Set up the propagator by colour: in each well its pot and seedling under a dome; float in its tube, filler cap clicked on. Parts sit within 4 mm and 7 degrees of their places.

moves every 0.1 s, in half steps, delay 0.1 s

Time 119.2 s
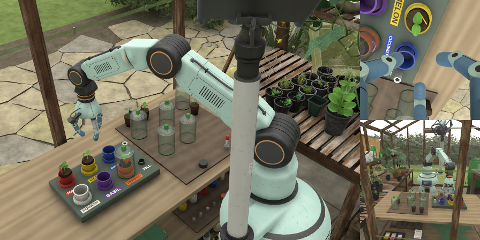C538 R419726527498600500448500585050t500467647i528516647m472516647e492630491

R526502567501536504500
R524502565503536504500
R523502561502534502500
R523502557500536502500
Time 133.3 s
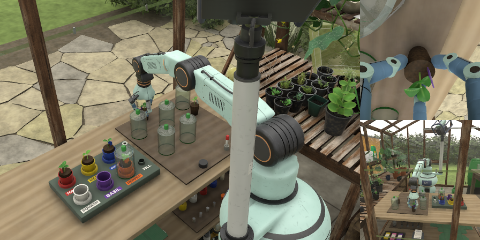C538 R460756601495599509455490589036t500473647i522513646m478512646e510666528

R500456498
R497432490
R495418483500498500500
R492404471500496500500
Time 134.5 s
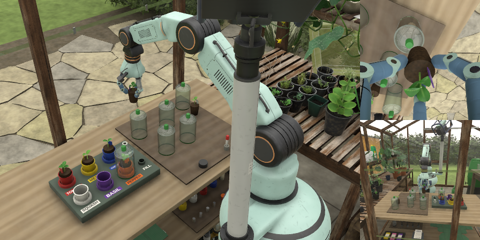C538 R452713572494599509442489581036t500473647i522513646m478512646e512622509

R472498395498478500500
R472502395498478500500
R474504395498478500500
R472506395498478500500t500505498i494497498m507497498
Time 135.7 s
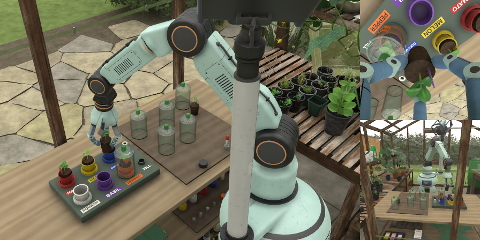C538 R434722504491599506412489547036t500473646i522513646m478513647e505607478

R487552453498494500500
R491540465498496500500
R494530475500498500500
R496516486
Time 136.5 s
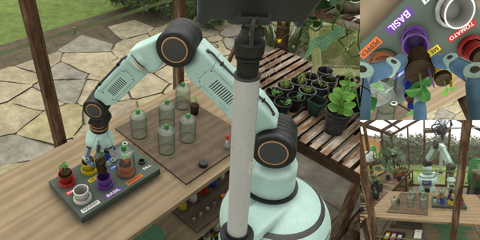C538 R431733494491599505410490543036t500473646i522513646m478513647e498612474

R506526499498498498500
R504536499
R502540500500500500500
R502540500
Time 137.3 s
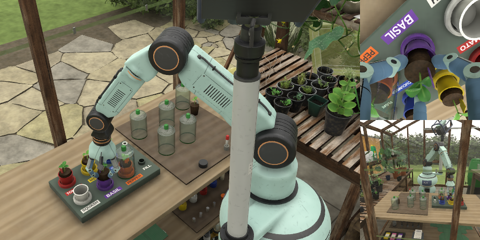C538 R432746493491600504410490543036t500473646i522513646m478513647e493619476

R500502500
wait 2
Rt500503499i497498499m503498499
Rt500501500i499500500m501500500
Rt500498500i502501500m498501500
Rt500496500i504502500m496502500
Rt500496500
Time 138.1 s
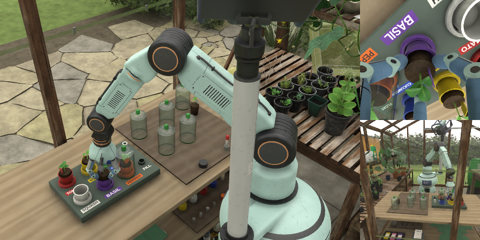C538 R432747493491600504410490543039t500472647i524514647m477514647e493620476

Rt500498500m497502500
Ri501501500
hold
hold
Rt500499500
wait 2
R500480500t500499500i502501500m498501500
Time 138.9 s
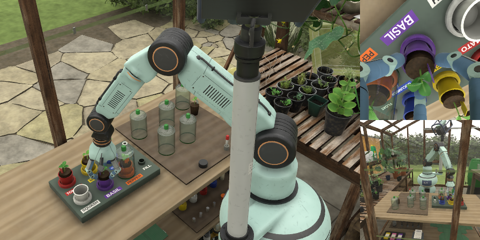C538 R432747493491600504410490543047t500468646i527515647m473516647e493620476

R500454500t500499500
R502430500t500499500
R503414504
R513408520
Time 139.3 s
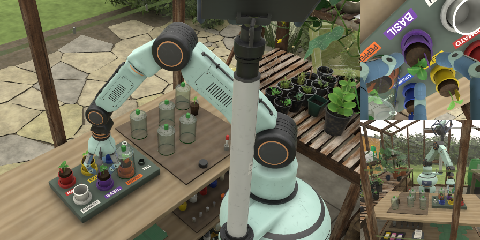C538 R432738493491600504410490542050t500467647i528516647m471517647e497614475

R526414539500502498500
R541430558500504498500
R552450577500506498500
R560472586498508498500
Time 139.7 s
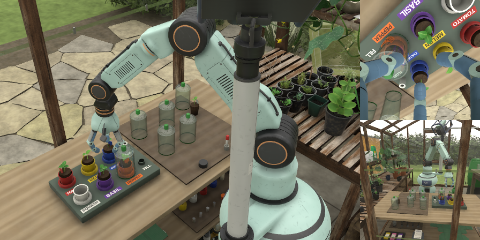C538 R438719501491600504411490544051t500467647i529517647m471517647e508604476

R562488590500508498500
R562502588500508498500
R562510590499508496500
R562514590499508496500
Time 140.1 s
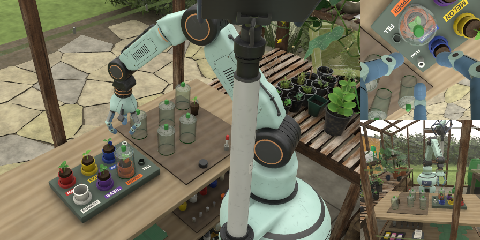C538 R451716520492600503413492549051t500467647i529517647m471517647e516601483

R562514590500510498500
R562514590500510498500
R562514590499510496500
R562516590499510496500
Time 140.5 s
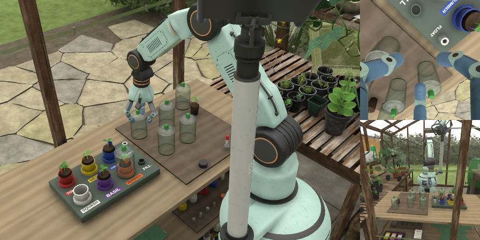C538 R465719540494600503417494555051t500467647i529517647m471517647e520603493

R564518589500510498500
R562518588500512498500
R562520588500512498500
R562524588500510498500
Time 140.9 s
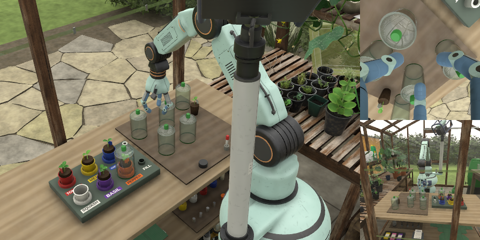C538 R480723560496600502422496562051t500467647i529517647m471517647e524608504

R562524588502510498500
R562524588501510496500
R562524588500508498500
R560526588500508498500
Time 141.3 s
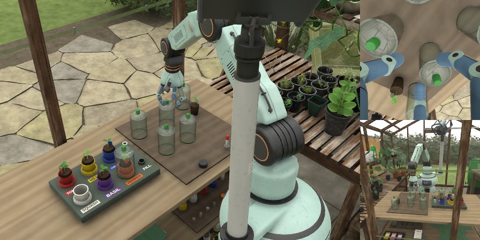C538 R494728579498600501427498568051t500467647i529517647m471517647e528616515

R560526586500508498500
R559528584500508498500
R557530580500506498500
R549528567500504500500
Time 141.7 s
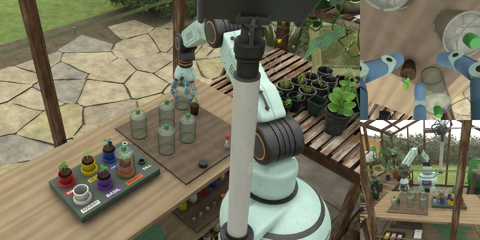C538 R507733598499600500431500572051t500467647i529517647m471517647e534628527

R539524555502504500500
R529520542
R523516531
R511508517
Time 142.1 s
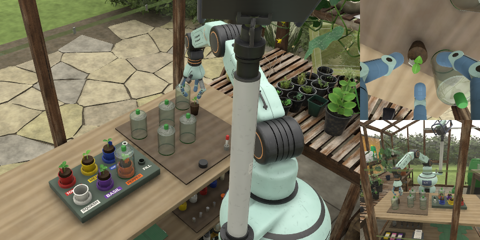C538 R516739611500600500433500574051t500467647i529517647m471517647e538640535

R503502506
hold
hold
R499512496
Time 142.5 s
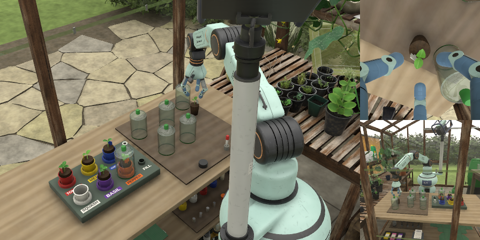C538 R518740613500600500433500574051t500467647i529517647m471517647e539642536

R499526496
R499540496
R500548498
R500546500
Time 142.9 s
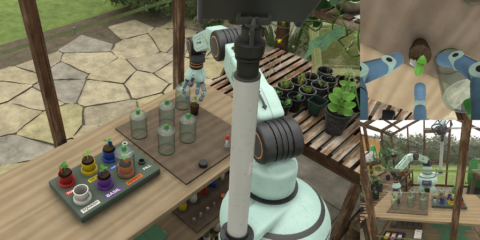C538 R518745612500600500433500574051t500467647i529517647m471517647e538645537

R500542500
R500534500
R500524500
R500512500
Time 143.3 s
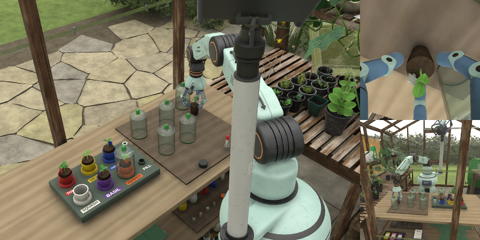C538 R518754612500600500433500574051t500467647i529517647m471517647e538650539

hold
hold
Rt500505500i496497500m505497500
hold
Rt500505500i495498500m505497500
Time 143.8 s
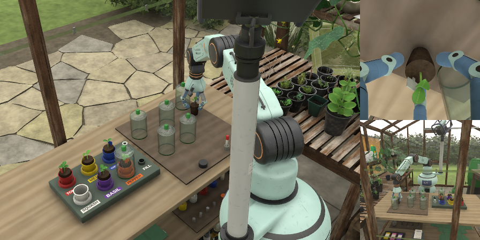C538 R518756612500600500433500574049t500468647i528516647m472516647e538651539

Rt500505500i495498500m505497500
Rt500505500i495498500m505497500
Rt500501500i499499500m502499499
Rt500503499i495497498m506496497
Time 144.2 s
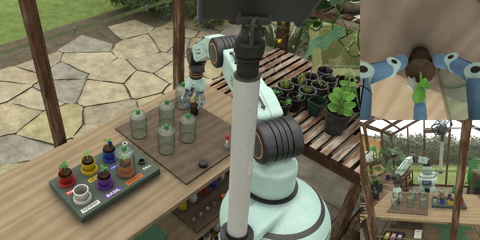C538 R518756612500600500433500574038t500474647i523514647m476514648e538651539

Rt500505498i493495497m509495496
Ri493496497m508495497
Rt500505498m507496497
hold
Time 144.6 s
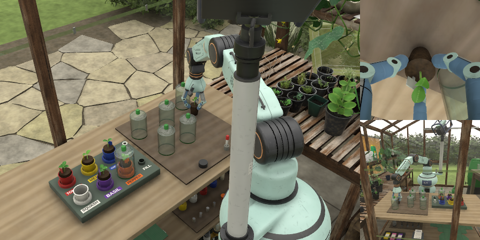C538 R518756612500600500433500574037t500474647i523513647m478513647e538651539

hold
R498480500
R497456496
R490436485
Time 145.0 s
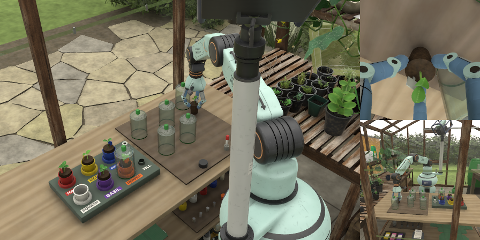C538 R518753612500600500433500574036t500474647i523513646m478513646e538650539

R480424473
R465420457
R455422442
R452424436
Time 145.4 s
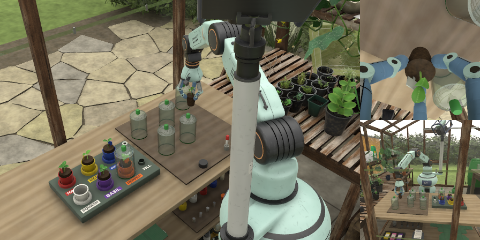C538 R512737605500600501433499574036t500474647i523513646m478513646e536636533

R452426434
R447436431
R442444426
R442462422
